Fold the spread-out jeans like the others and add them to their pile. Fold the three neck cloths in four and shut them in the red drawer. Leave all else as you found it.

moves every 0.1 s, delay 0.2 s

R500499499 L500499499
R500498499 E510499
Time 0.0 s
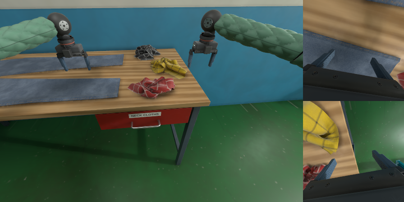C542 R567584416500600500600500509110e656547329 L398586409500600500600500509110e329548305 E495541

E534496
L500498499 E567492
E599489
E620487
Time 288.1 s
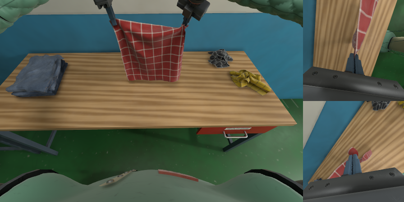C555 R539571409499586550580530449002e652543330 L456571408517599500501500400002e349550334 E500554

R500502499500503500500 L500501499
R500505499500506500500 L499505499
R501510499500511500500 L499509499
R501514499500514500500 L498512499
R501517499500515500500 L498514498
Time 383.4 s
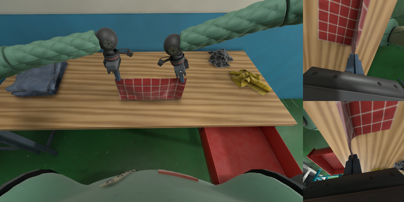C555 R542629373534594492499509600002e632521343 L454627375503600491501491400002e339573322 E500554

R500519523492500500500e481519515 L501520524492500500500
R500522522492500500500 L500523523493500500500
R500523521493500500500 L500525522493500500500
R500523520493500500500 L500525521493500500500
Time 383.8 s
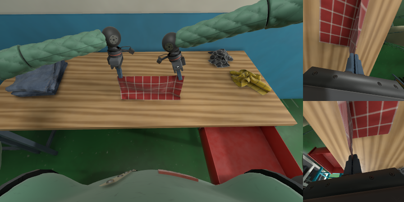C555 R541636384535592481499520598002e626527347 L454635386504598479501479402002e346576327 E500554

R500522520493500500500 L500523520493500500500e523510517
R500520518493500501500 L500521520493500500500
R500519518494499500500 L501519520493500500500
R501519518493499500500e475524513 L500520518493500501500
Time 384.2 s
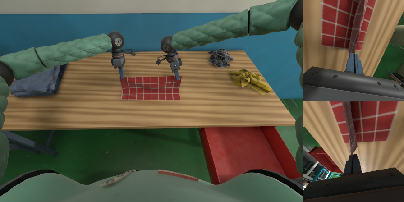C555 R541647393535589470499532595002e620536352 L454646396504595468501468405002e353580332 E500554

R500519517493500500500e475524512 L500520517494500500500
R500518516493500500500e475525511 L500520517494500500500
R500517514494500500500 L500519516493500500500
R500518513494500500500 L501519514493500500500
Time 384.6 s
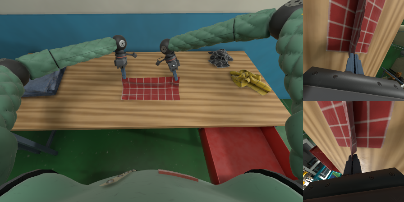C555 R541657401535585461499542591002e612545356 L453656404504591458501458409002e362585337 E500554

R501515513494500500500 L501516513494500501500
R501516511494500500500 L500516511494500501500
R500515509494500500500 L501515511494500500500
R500514508494500500500e472524507 L500514509495500500500
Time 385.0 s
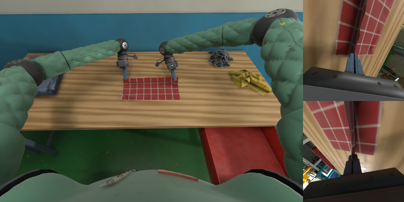C555 R541664407534581452499551586002e605553359 L453665411504586449501449414002e371589342 E500554

R500510506495500500500 L501511506496500500500
R501506504 L501507503497500500500
R501502501499500500500 L500502501
hold
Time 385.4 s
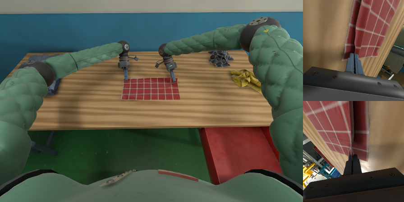C555 R541670411534577446499558581002e597560360 L454670414504581442501442419002e379593345 E500554

L501498499
hold
hold
hold
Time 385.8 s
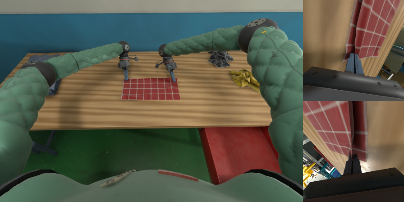C555 R541670411534576445499558581002e596561361 L453671415504581442501442419002e380594345 E500554

hold
L500498499
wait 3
R500499499500500500510 L500500500500500500510
R500500500500500500516 L501500500500500500516
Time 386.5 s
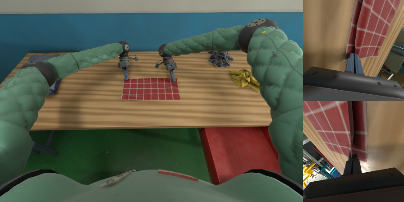C555 R541670411534576445499558581002e596561361 L453671415504581442501442419002e380594345 E500554

R501499503 L501499502
R501498507500500500505 L500501505
R500496514 L500497510500500500503
R500492520500500500503 L501494514500500500505
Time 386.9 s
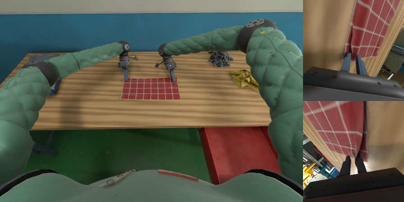C555 R541670413534576445499558581019e596562362 L453671417504581442501442419016e381594347 E500554

R500486519503500500500 L501488516502500500500e521493512
R500480514507500500506 L501481515505500500506
R499468510512499500500e501478501 L503469515510500500500
R497461505516500500504e509470499 L506463513513500501504
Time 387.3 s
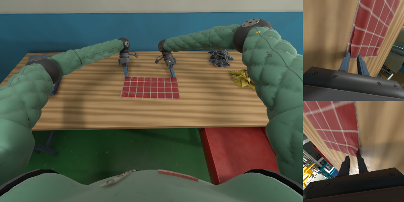C555 R540666420534578447499556583028e592562361 L453668422504582443501443418028e385592348 E500554

R494467501516504501500e511476498 L507468510512496502500
R494481498514509502503 L508482505509492503503
R493490494511513503500 L511490502507490504500
R493492488510515503503 L513492500505487505503
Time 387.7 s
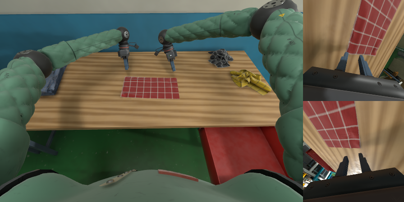C555 R538653423532588464502537593035e599547361 L455655428504590457505457410035e381584349 E500554

R492493481509515504500 L513492497504486505500
R492492477508515504500e517496493 L513492496504487505500
R495494483505510502500 L509494496503492503500
L503497498501497501500
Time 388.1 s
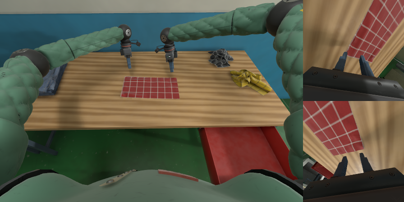C555 R535650417521594472522523595038e609543357 L461652428505594465525465410038e379582348 E500554

hold
R500499500 L500500500
hold
hold
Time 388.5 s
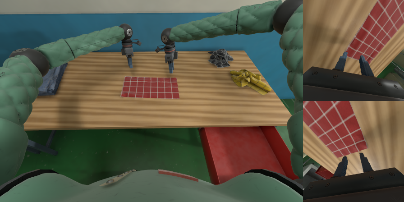C555 R534649415519595474527521594038e612541356 L462651428505594467530467411038e379582349 E500554

L500497497
L500497497
hold
hold
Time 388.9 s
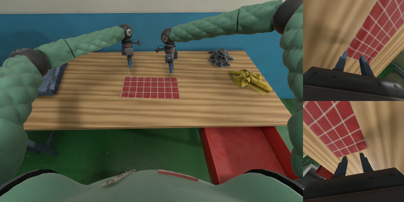C555 R534649414519595474527521594038e612541355 L462651428505594467530467410038e378582348 E500554

R496497486504507502503 L507497498502494502503
R492495473508513503506 L514495496504488504505e509497505
R491494467510516504500 L519493494505486505500e511498506
R490494467510516504508 L519493494505486506507e513501506
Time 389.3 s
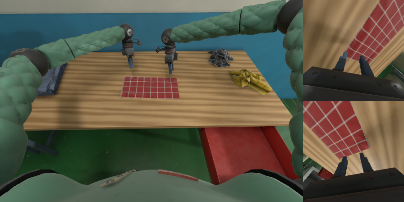C555 R533649410515596476533518593038e615540354 L464651427505595469536470412038e379581348 E500554

R490496469509516504500 L518496494504486505500e514503506
R488497473509516504500 L516497495504486505503
R487498476509516504500 L516498495505486505500
R487498479509516503505 L516498495504486505503
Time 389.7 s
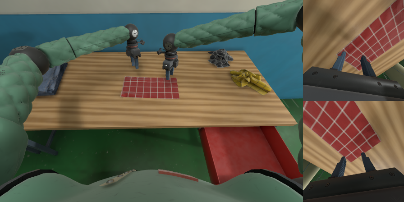C555 R528647398505599489554507584047e624536350 L471649426503597477557479420049e379580350 E500554

R486498482507517502500e496499502 L517498494504485504500
R484499485504517502500 L517499493504484503500
R480501486502518501500 L517502492503482502500
R477504486501518500504 L518503492502482502504e515507505
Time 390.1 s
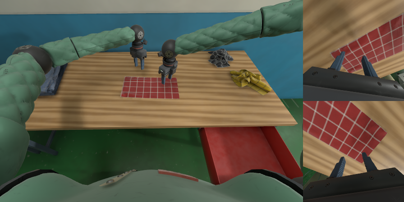C555 R521647389500600500573500568052e627534348 L479649423500599483574489434052e381580351 E500554

R474506487501518500500 L519504492503482502500e515506505
R473507488501518501500 L519505491503482502500e514507504
R473508488501518501500 L519507490503482502500
R475509489502519501504 L518508491503482502504
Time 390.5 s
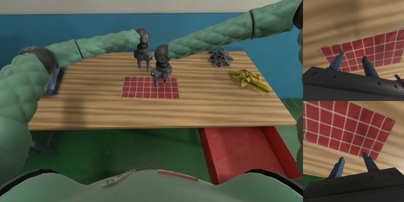C555 R511649384500600502589499545056e620535351 L487651420501599488590494457056e384581352 E500554

R477510490502519501500e477513511 L515509491503481502500
R480512492501518501500e478514510 L512510492503482502500
R485513494501517500500 L509511494502483502500
R490513496501515500500 L506512496502485501500
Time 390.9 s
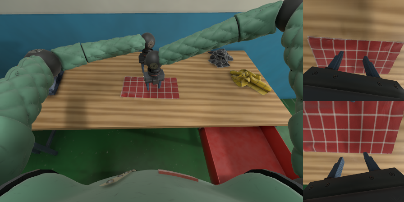C555 R501654380499600505598500519060e611538356 L494655417500600492599498483060e388584352 E500554

R495517497501509501500 L503517497502491501500
R498520498500503501503 L501520497501497500503e508511499
R500518499 L501518498
R500514499 L500513499
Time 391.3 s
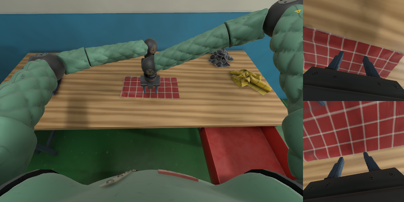C555 R497661379500600505600500501060e607544358 L497662415500600495600500501060e390589352 E500554

R500507498 L500507498
hold
R500499499
hold
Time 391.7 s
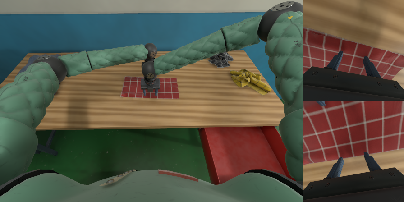C555 R497667379499600505600501501063e605549359 L497668415500600495600500501063e391592351 E500554

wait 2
L500499499
hold
R499499499 L499499500
hold
L500499499
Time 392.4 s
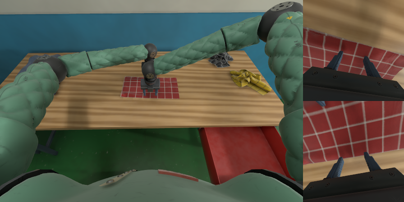C555 R497667379499600505600501501063e605549359 L497668415500600495600500501063e391592351 E500554

hold
hold
R499505503500501500500e493507504 L500503504501501500500
R497511506499502500500 L500508509501502500500
R497511505499503500500 L501509508501502500500
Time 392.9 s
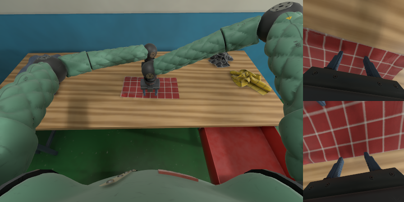C555 R497667379499600505600501501063e605549359 L496668415500600495600500501063e391592351 E500554

R499509504 L501507504501502500500
R500506501500501500500 L501504501
R500503499 L500502499
R500502499500500500497 L500501499500500500497
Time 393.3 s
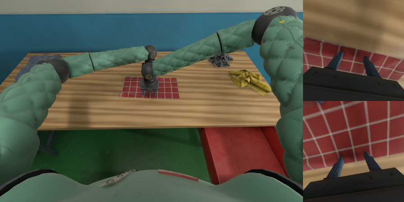C555 R496673381500600504600500498063e603552359 L497673419500600496600500498063e393593351 E500554

R500502499500500500509 L500502499
hold
hold
R500502499500500500494 L500502499500500500495
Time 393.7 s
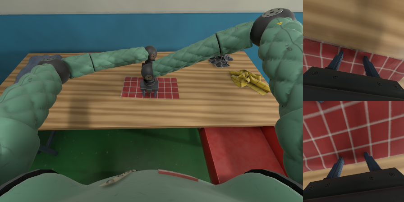C555 R496674382500600504600500497060e602553360 L497674419500600496600500498060e393594352 E500554

hold
hold
hold
R500502499500500500493 L500502498500500500494
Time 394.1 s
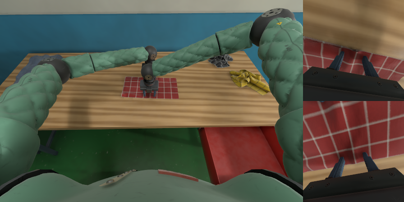C555 R496674382500600504600500497056e602553360 L497673420500600497600500498055e393594352 E500554

hold
hold
hold
R500501498500500500494 L500501499500500500493
hold
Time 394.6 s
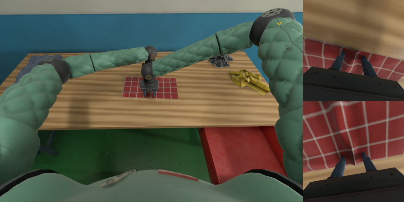C555 R496674382500600503600500497049e602554360 L497673420500600497600500498050e393594352 E500554

hold
hold
R501501499501500500494 L500501498500500500494
hold
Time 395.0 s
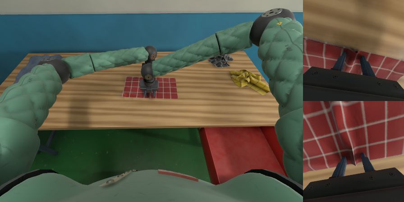C555 R496674382500600503600500497043e602553360 L497673419500600497600500498043e393594352 E500554

R500501499500500500500
hold
R500501498500500500493 L500501499499500500493
hold
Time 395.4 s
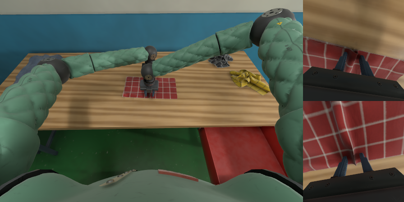C555 R496674382500600504600500497037e602553360 L497673419500600497600500498037e393594352 E500554

hold
hold
R500501499500500500494 L500501498500500500494
hold
hold
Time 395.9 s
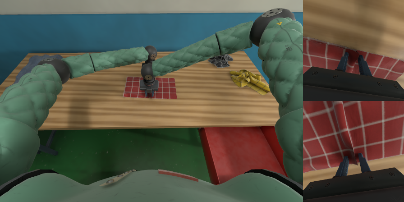C555 R496674382500600504600500497031e602553360 L497673419500600496600500498031e393594352 E500554

hold
R501501499500500500493 L500501499500500500493
hold
hold
hold
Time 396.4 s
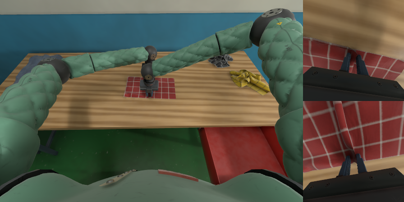C555 R496674382500600503600500497019e602554360 L497673419500600497600500498019e393594352 E500554

R500501498500500500494 L500501499500500501494
hold
hold
hold
R501501499500500500493 L500501498500500500493
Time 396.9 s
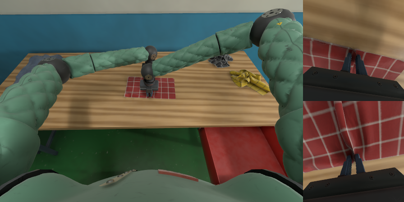C555 R496674382500600503600500497013e602554360 L497673419499600497600500498014e394594352 E500554

R501501499500500500493 L500501498500500500493
L500501499500501500494
R500501498 L500501499500501500494
L500501499500500500494
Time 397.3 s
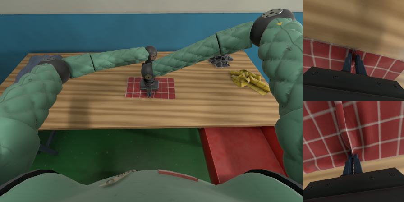C555 R496674382500600503600500497004e602554360 L497673419499600497600500498012e394594352 E500554

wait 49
R500499498 L500500498
R500498498 L500499498
R500496499 L500498499
R501494499 L500496499
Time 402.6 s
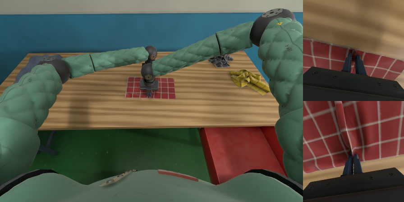C555 R496673382500600503600500497004e602554360 L497673419499600497600500497012e393594352 E500554

R501492498e497498501 L500493499
R500490498 L500491499
R500488499 L500488499
R500487499 L500486499e505496503
